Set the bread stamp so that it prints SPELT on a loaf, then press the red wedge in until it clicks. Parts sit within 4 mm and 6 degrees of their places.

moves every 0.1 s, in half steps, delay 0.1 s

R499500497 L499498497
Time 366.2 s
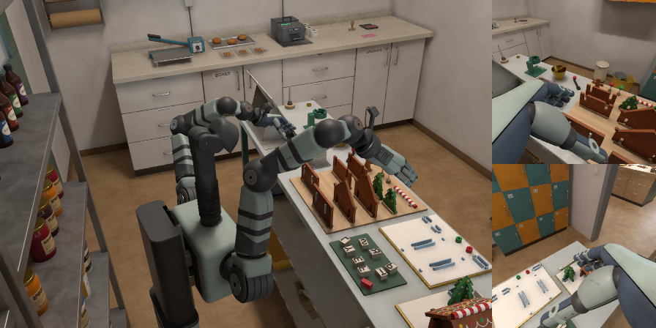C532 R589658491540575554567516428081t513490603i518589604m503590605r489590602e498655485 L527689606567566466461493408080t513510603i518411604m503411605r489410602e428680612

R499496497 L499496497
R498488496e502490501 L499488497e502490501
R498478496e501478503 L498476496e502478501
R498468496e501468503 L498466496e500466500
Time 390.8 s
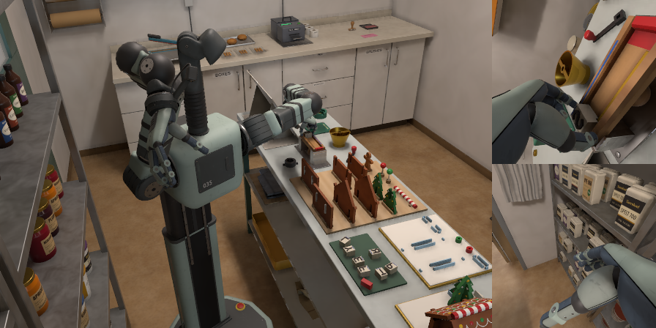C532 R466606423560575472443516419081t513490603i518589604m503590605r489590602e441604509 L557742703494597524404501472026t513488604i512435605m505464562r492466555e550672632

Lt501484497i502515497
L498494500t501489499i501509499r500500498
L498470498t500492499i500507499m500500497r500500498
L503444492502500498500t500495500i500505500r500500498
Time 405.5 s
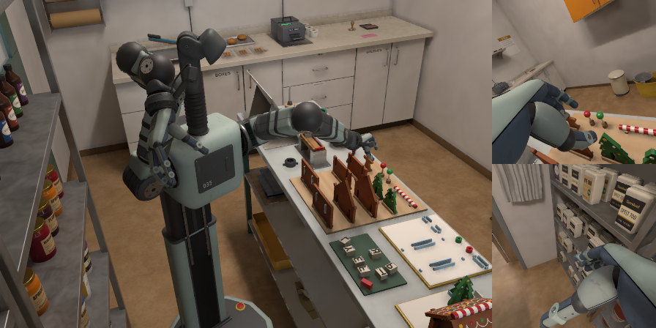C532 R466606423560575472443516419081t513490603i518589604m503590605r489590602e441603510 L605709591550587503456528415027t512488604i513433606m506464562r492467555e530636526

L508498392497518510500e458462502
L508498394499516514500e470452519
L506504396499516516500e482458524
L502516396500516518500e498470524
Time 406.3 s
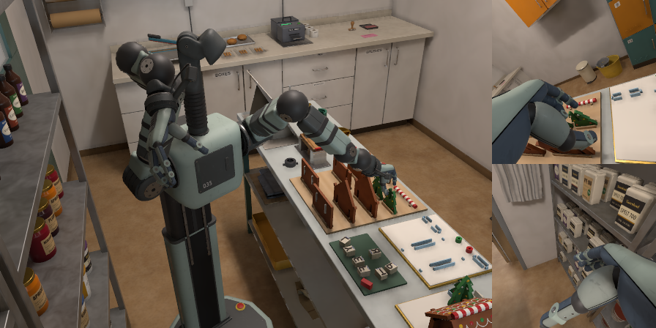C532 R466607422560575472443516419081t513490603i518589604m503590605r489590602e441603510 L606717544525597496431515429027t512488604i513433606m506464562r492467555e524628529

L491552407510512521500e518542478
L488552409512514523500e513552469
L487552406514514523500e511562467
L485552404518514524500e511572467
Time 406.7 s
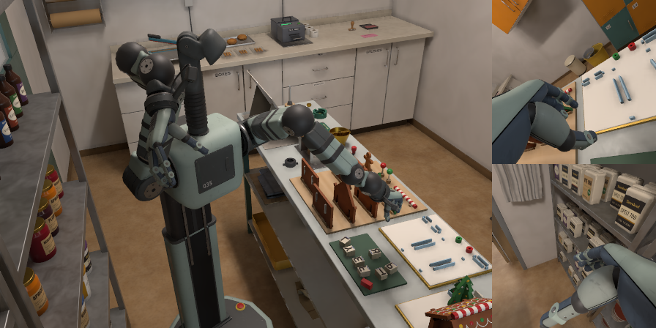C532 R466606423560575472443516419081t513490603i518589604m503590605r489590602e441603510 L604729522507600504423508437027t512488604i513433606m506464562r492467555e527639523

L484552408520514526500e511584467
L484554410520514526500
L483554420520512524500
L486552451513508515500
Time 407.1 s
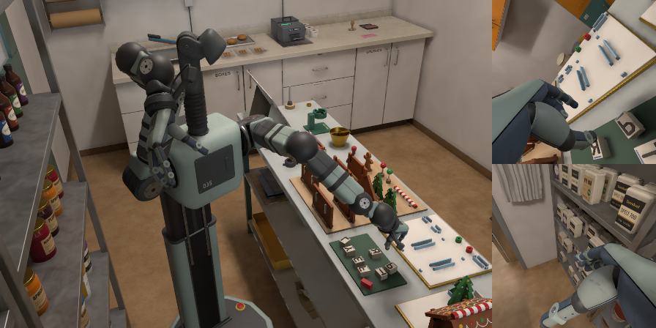C532 R466607422561575472443516419081t513490603i518589604m503590605r489590602e441603510 L600742503489597520416501446027t512488604i513433606m506464562r492467555e529659517

L494546481505504507500
L498524498
L498504502
hold
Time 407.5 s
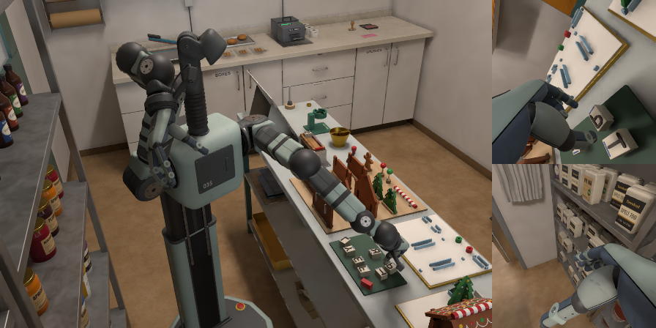C532 R466606423560575472443516419081t513490603i518589604m503590605r489590602e441603511 L599748500486596523415500447027t512488604i513433606m506464562r492467555e531667516

L498498502
hold
hold
L502498502
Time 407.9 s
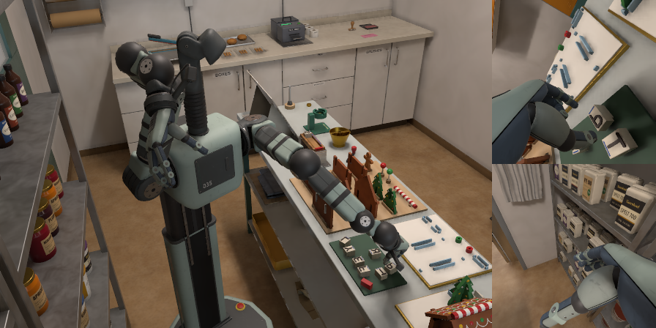C532 R466607422561575472443516419081t513490603i518589604m503590605r489590602e441603510 L599748500486596522415500447027t512488604i513433606m506464562r492467555e531667516

hold
L500498504
hold
hold
L502516500500502500500
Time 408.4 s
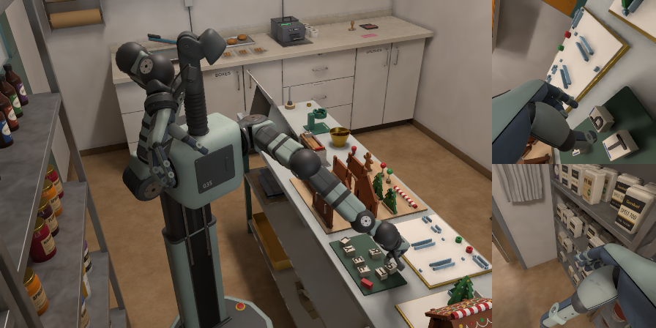C532 R466606422561575472443516419081t513490603i518589604m503590605r489590602e441603510 L600748500486596522415500447027t512488604i513433606m506464562r492467555e531667516

L506534501
L504532502500502500500
L502522502
L500516502
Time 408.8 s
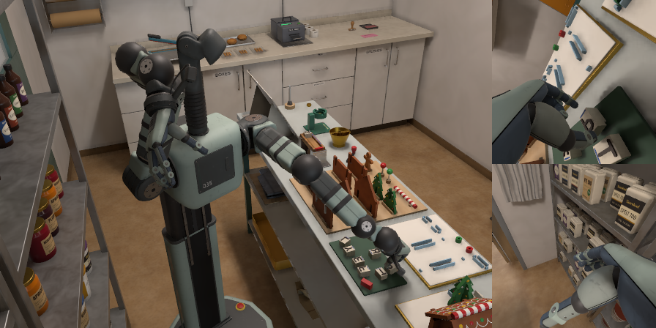C532 R466606422560575472443516419081t513490603i518589604m503590605r489590602e441603510 L601754500486596523414500448027t512488604i513433606m506464562r492467555e533672517

L496512502
L496506502
hold
hold
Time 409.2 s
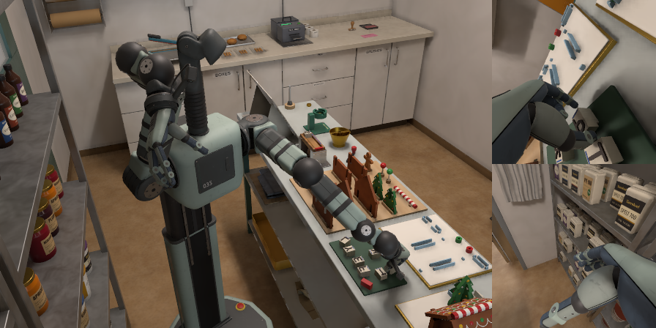C532 R466606422561575472443516419081t513490603i518589604m503590605r489590602e441603510 L601757500486596523414500448027t512488604i513433606m506464562r492467555e533675517

Lt500497500i500502500
Lt500494500i500505500
Li500505500
Lt500495500i500506500
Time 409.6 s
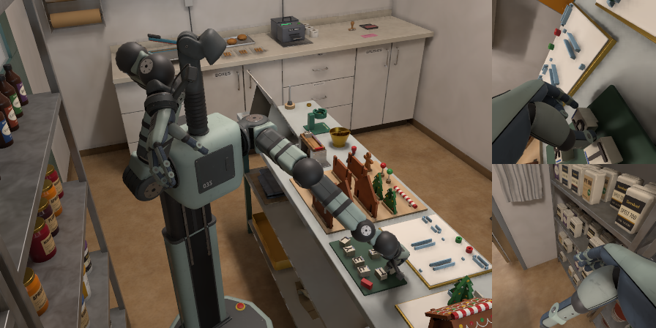C532 R466606422560575472443516419081t513490603i518589604m503590605r489590602e441603510 L601757500486596523414500448022t512485604i513436606m506464562r492467555e533675517

Lt500496500i500506500
Lt501500500i500502500
Lt501494499i501507498m500500499r500500499
Lt501487497i502513496m500500497r500500498
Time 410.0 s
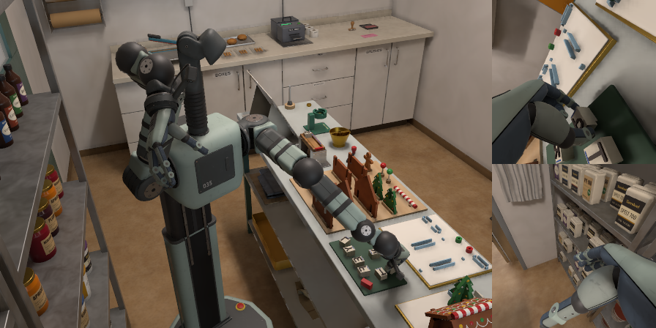C532 R466606422561575472443516419081t513490603i518589604m503590605r489590602e441603510 L601757500486596523414500448019t513483605i512439606m506464562r492467555e533675517

Lt501482495i502517495r500500497
Lm500500497
Li502516496m500500497r500500498
Lt501483496r500500498
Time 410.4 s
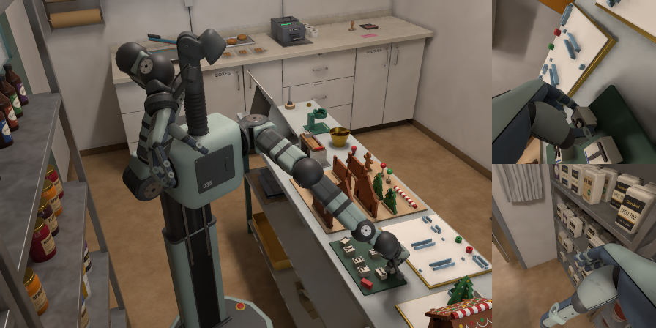C532 R466606422560575472443516419081t513490603i518589604m503590605r489590602e441603510 L601757500486596523414500448017t513482604i513441605m506464558r492467552e533675517

Lm500500497r500500498
hold
Lm500500497r500500498
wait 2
Lm500499499r500499498
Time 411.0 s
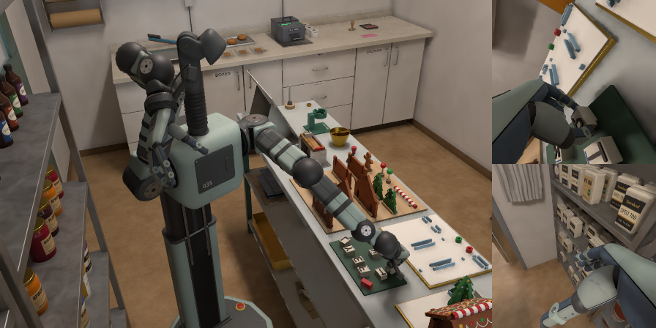C532 R466606422561575472443516419081t513490603i518589604m503590605r489590602e441603510 L601757500486596523414500448017t513481604i513440605m506463554r492466548e533675517

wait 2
L498466504
L499434506498500498500m500499499r500499499
L502418524491502491500
L505416551485502485500
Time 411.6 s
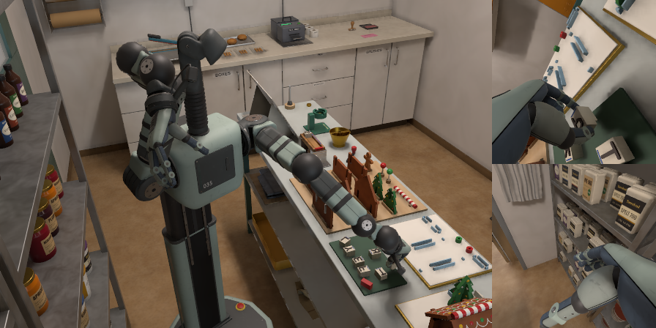C532 R466607422560575472443516419081t513490603i518589604m503590605r489590602e441603511 L601748501488597521414501449017t513481604i513440605m506462553r492465547e531662517

L509426575482502478500
L514438592480504474500
L513444600482506472500
L511444601484506472500e495428538
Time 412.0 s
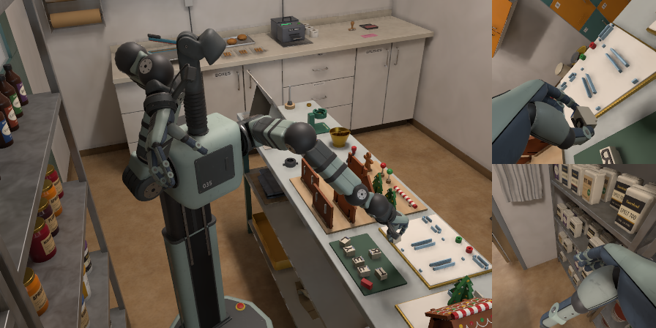C532 R465606423561575472443516419081t513490603i518589604m503590605r489590602e441603510 L604733517506600507413509451018t513481604i513440605m506462552r492465547e526640522

L509446599488506475500
L507446597492506475500
L503446597494506475500
L501446599496506476500
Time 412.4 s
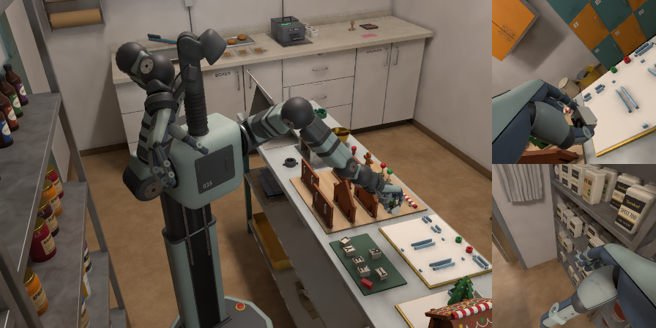C532 R466606423560575472443516419081t513490603i518589604m503590605r489590602e441603510 L607722536523597499414520453018t513481604i513440605m506462552r492465547e526630528

L501450599498506478500
L501456600502506480500
L498466606506506480500
L494478608508506483500
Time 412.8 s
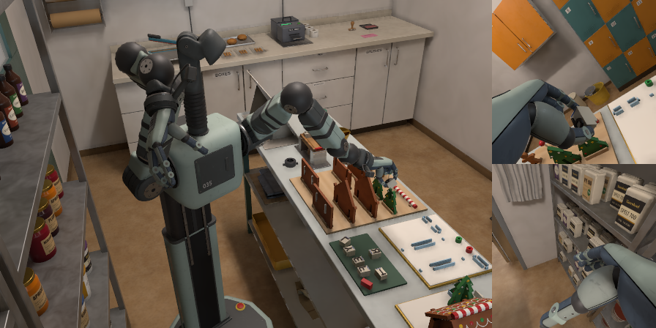C532 R466606423561575472443516419081t513490603i518589604m503590605r489590602e441603510 L608710561541591496417536458018t513481604i513440605m506462552r492465547e528622538

L490490608509504485500
L488496609511500487500
L486500607513498491500
L484500607515498493500
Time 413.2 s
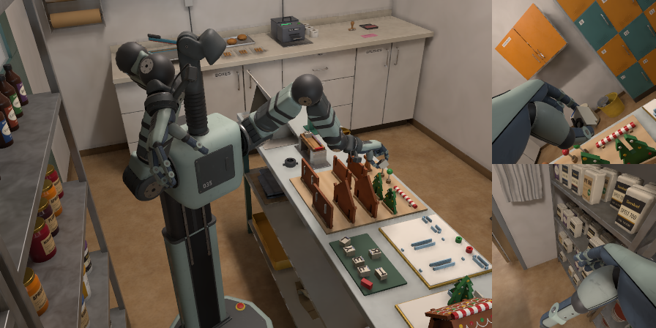C532 R466606423561575472443516419081t513490603i518589604m503590605r489590602e441603510 L607708582549587501420546462018t513481604i513440605m506462552r492465547e536621546

L480502609514498497500
L474504608514496501500e534492590
L470506610516494505500e526496589
L470508606517494510500e519498596
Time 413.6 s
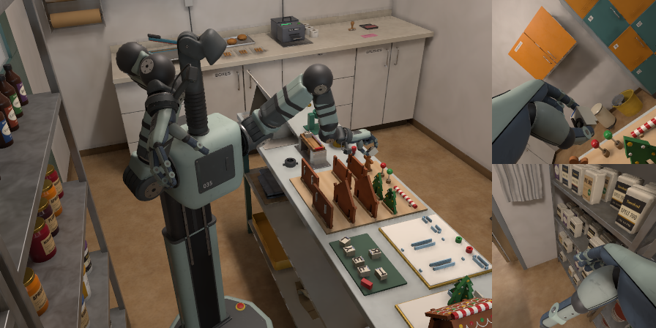C532 R466606423560575472443516419081t513490603i518589604m503590605r489590602e441603510 L603710606551585511421551466018t513481604i513440605m506462552r492465547e546620564

L469512602515494511500
L465514601515494513500
L461516599514496517500
L459516599512496519500
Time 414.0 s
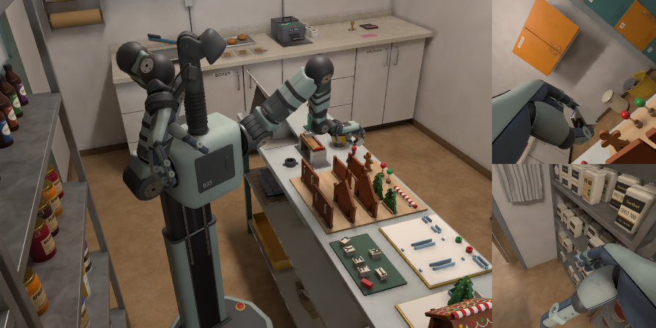C532 R466606423560575472443516419081t513490603i518589604m503590605r489590602e441603510 L595714632541588524418547468018t513481604i513440605m506462552r492465547e550622588

L455516598510496521500
L453516598508498523500
L451516596506500523500
L449518594504500522500
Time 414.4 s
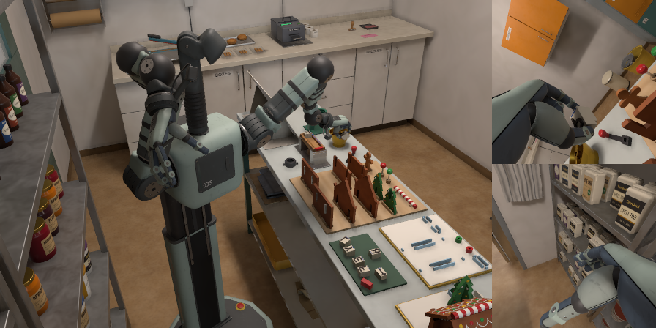C532 R466606423560575472443516419081t513490603i518589604m503590605r489590602e441603510 L585718654525592531412535469018t513481604i513440605m506462552r492465547e552628600

L447518592502500522500e518550542
L443516593500502524500e522562544
L441516591498502524500
L442518589496502522500e504568563
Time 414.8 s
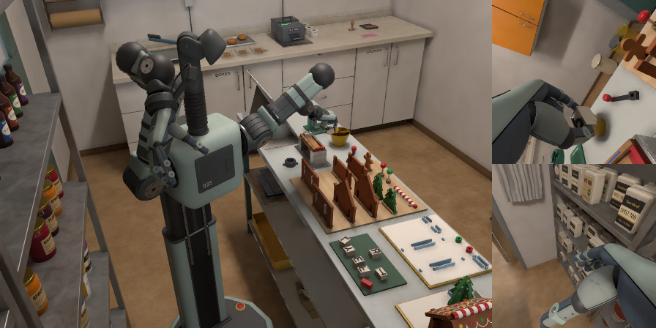C532 R466606423560575472443516419081t513490603i518589604m503590605r489590602e441603510 L573722675509595531406518471018t513481604i513440605m506462552r492465547e555640611

L440522587492504519500e500584566
L442526579490504519500
L461536549493502513500
L482540518e496544524
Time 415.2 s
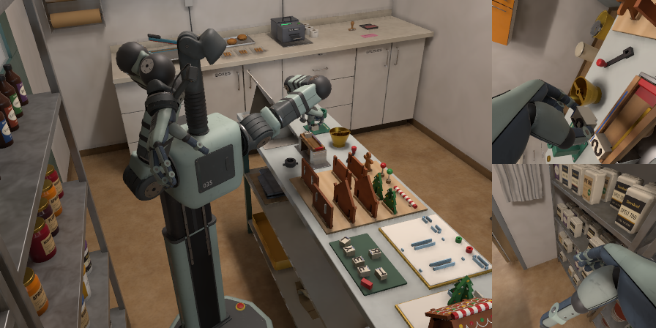C532 R466606423560575472443516419081t513490603i518589604m503590605r489590602e441603510 L561728693494597525404502472018t513481604i513440605m506462552r492465547e554656624

L494524503500500500500
hold
hold
hold
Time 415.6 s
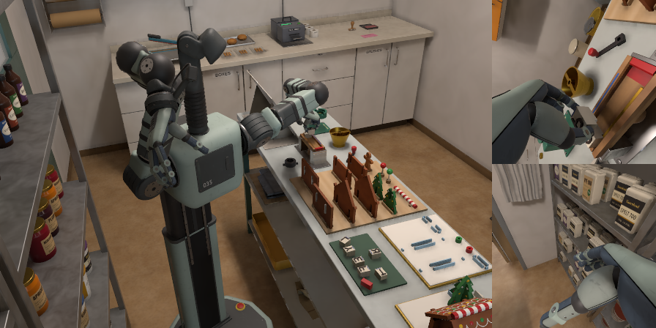C532 R466606423560575472443516419081t513490603i518589604m503590605r489590602e441603510 L560733694494597525404501472018t513481604i513440605m506462552r492465547e554660625

hold
hold
L496498500
hold
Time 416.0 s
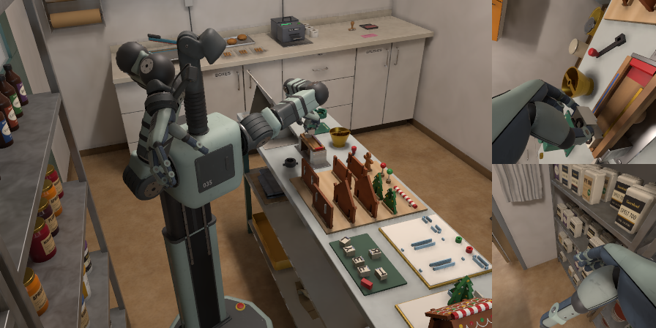C532 R466606423560575472443516419081t513490603i518589604m503590605r489590602e441603510 L560733694494597525404501472018t513481604i513440605m506462552r492465547e554659625

hold
hold
L496510504
L495522508498500502500
L495526508
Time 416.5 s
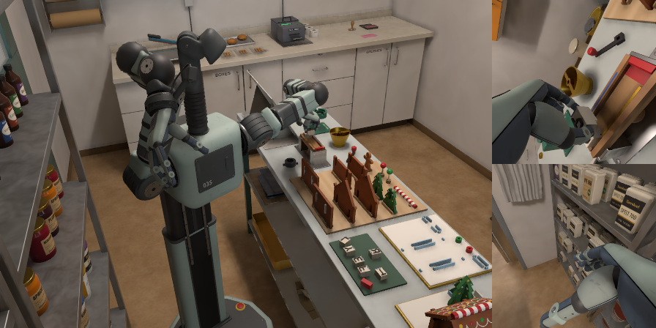C532 R466606423560575472443516419081t513490603i518589604m503590605r489590602e441603510 L559736695493597524404500472018t513481604i513440605m506462552r492465547e553661626

L498524504
L498522500
L496518500
L496510502
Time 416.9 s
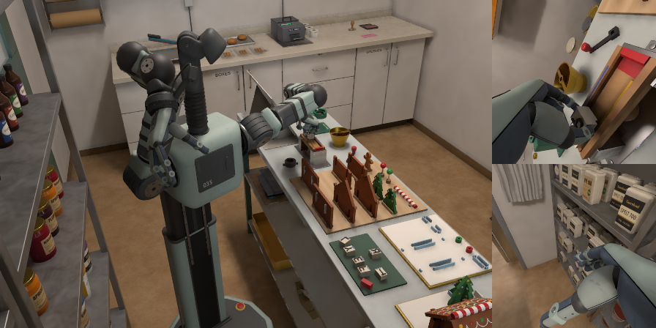C532 R466606423560575472443516419081t513490603i518589604m503590605r489590602e441603510 L559741695493597524404500472018t513481604i513440605m506462552r492465547e553663628

L496504504t501487497i501513497r500499500
L496502504t500496499i500504499r500499500
Lt500501500i500499500r500501500
Lr500501500
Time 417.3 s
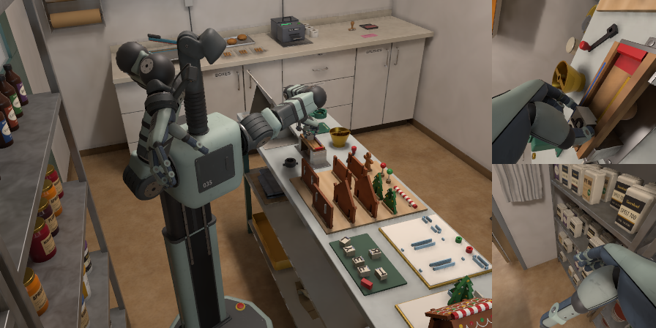C532 R466606423560575472443516419081t513490603i518589604m503590605r489590602e441603510 L559742696493597524404500472020t513483604i512439605m506462552r492464547e553664628

Lt500501500
Lt500501500i500499500
Lt500503500i500497500
Lt500507500i500493500m500501503r500501502
Lt500508500i500492500m500501505r500501504
Lt500506500r500500506
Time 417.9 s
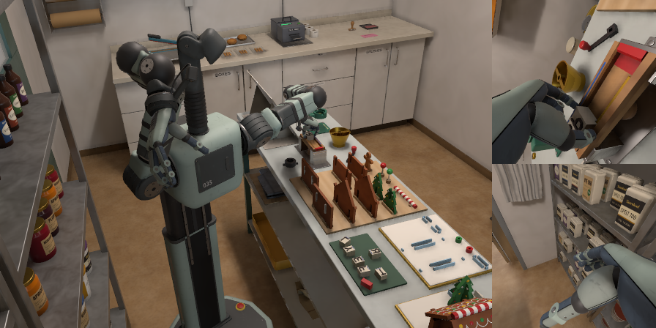C532 R466606423560575472443516419081t513490603i518589604m503590605r489590602e441603510 L559742696493597524404500472028t512489604i513433605m506463555r492466549e553664628

Lm500500505r500500506
Lm500500505
Lr500501503
Lm500501503
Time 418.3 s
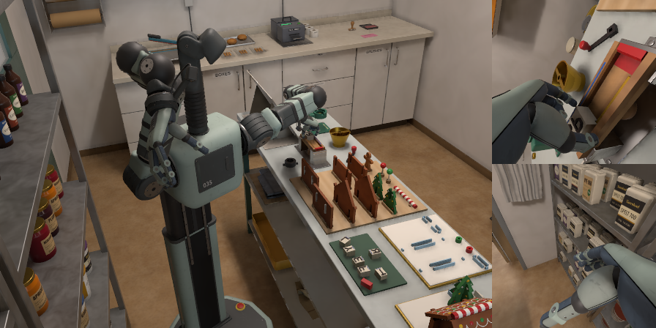C532 R466606423560575472443516419081t513490603i518589604m503590605r489590602e441603510 L559742696493597524404500472033t512492604i513430605m506463561r492466554e553664628

hold
hold
L498490500
L498478500
L498468500
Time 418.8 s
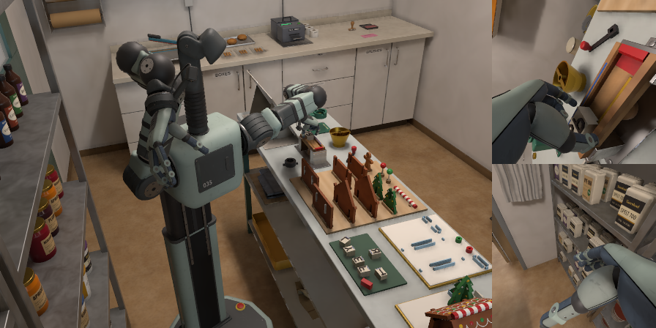C532 R466606423560575472443516419081t513490603i518589604m503590605r489590602e441603510 L559740696493597524404500472032t512492604i513430605m506464562r492467555e553663628

L500462496500500498500
L514452479505500494500e515470473
L534444459507500489500e522452454
L552452437510500483500
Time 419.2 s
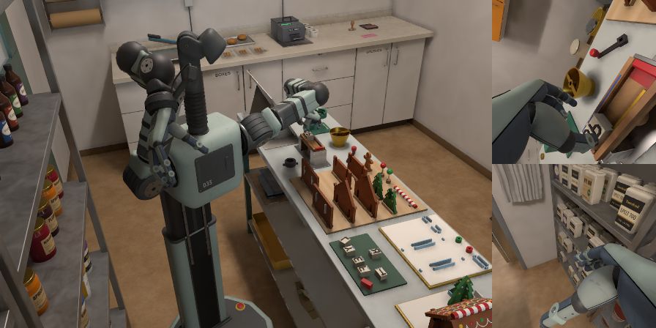C532 R466606423560575472443516419081t513490603i518589604m503590605r489590602e441603510 L563730691497596527404505472032t512492604i513430605m506464562r492467555e556657622

L560468421510500479500t500497500i500502500
L560476415506500478500
L558478415504500478500t501491500i501508500m500500499r500500499
L554478415502500476500t500498500i500502500m499500500r500499500
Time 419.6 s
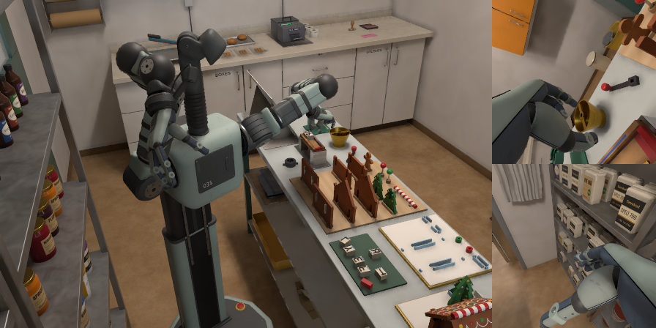C532 R466607422560575472443516419081t513490603i518589604m503590605r489590602e441604510 L578724673513594532406522473028t513489604i513432605m506464562r492467555e559644606

L552478412500500476500t500494500i500506500
L549478408498502476500t500502500i500498500m500500501r500500501
L543478408496504478500t500502500
L541476405494504477500i500497500
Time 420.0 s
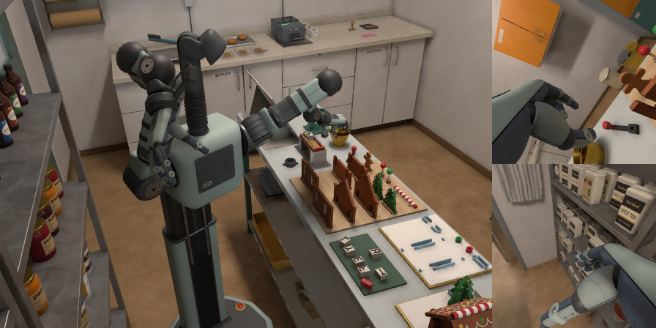C532 R466606423560575472443516419081t513490603i518589604m503590605r489590602e441604510 L590719652530590531411538474025t513487604i513434605m505464563r492466556e559635593

L537476403492506479500
L531478402490508481500
L527478402488508483500
L523478400487508485500
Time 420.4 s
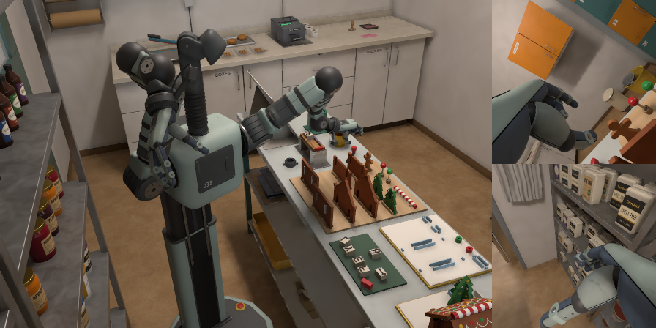C532 R466606423560575472443516419081t513490603i518589604m503590605r489590602e441604510 L598714630544587523417549475027t513488604i513433605m505464563r492466556e556629580

L520478395487508489500
L516480393487508493500
L510482394486508497500
L504486394486508501500
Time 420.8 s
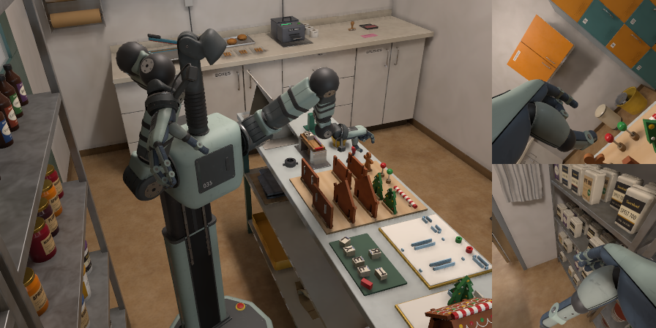C532 R466606423560575472443516419081t513490603i518589604m503590605r489590602e441604510 L602710606550586512418552475027t513488604i513433605m505464563r492466556e548624560

L498490393486506503500e443514380
L494494395487504507500e431522381
L490496395489504509500e421520398
L486498392489502513500e411510419
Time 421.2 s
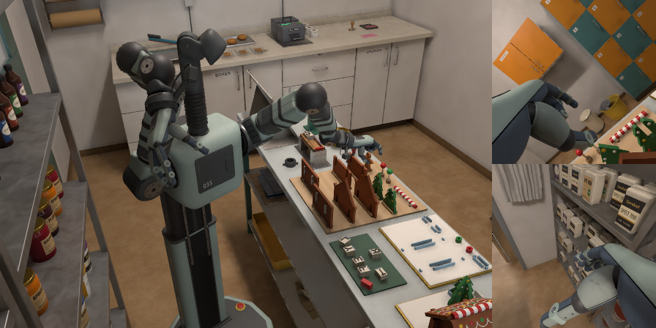C532 R466607423560575472443516419081t513490603i518589604m503590605r489590602e441603510 L602708582547588502415546474027t513488604i513433605m505464563r492466556e533627536

L482500392490500517500e414488454
L478506395494498518500e425472485
L473514399496498520500e444470501
L473528403500498522500e467478507
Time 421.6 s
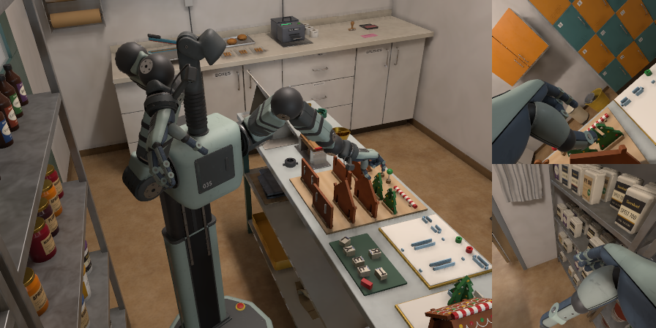C532 R466606422561575472443516419081t513490603i518589604m503590605r489590602e441603510 L596710559534594499410532471027t513488604i513433605m505464563r492466556e516623530

L471540405502498522500e489488507
L468550409504496520500e510498505
L468556413508496521500e526508502
L466560414510498523500e536518499
